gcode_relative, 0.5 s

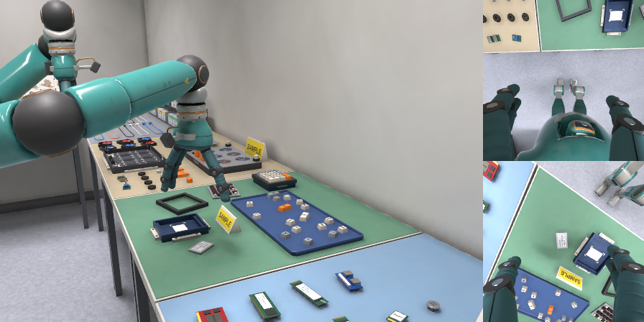R 603 -230 138, -1 0 -100, -63 78 1, 126, tips 0 -75 146, 12 74 147, -12 74 147. L 365 69 267, 0 0 -100, 0 -100 0, 126, tips 0 75 145, 12 -74 147, -12 -74 147. Base. Camera 431 -1042 417, 31 91 -26, 94 -33 -3

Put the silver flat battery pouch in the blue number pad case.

T1 G91 G1 X1.8 Y0.0 Z-13.9 A-0.2 B-0.2 C0.0 S108.2
T1 M100 (thumb) 0.0 12.3 0.1
T1 M100 (index) 0.0 -12.2 0.1
T1 M100 (middle) 0.0 -12.2 0.1
